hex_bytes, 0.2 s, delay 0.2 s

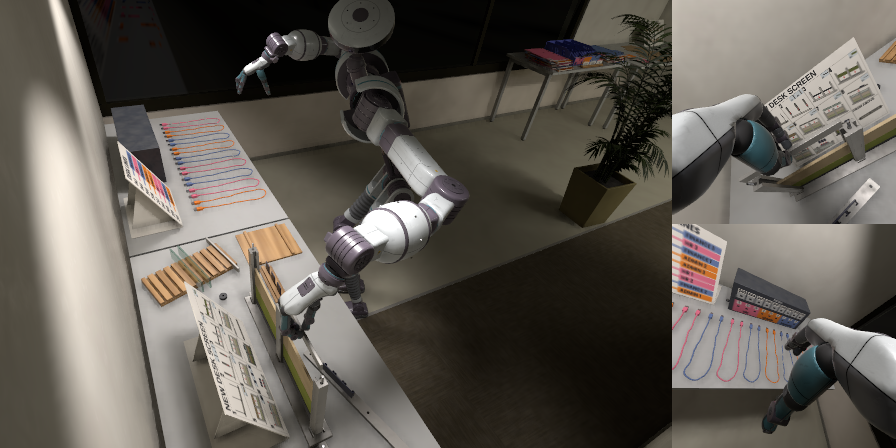R -348 799 2011, 0 100 0, -100 0 -5, 119, tips 21 -14 152, 30 130 154, 6 130 155. L -19 830 620, 7 100 -3, 89 -5 45, 2, tips 22 -46 153, 30 -69 154, 6 -69 154. Base. Camera 1150, 5 63 78, 100 -8 0

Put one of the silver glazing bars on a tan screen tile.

80080080080080080000080080080080080080080080080081E7F885680C813802FFF800800800800800800800800800800800800
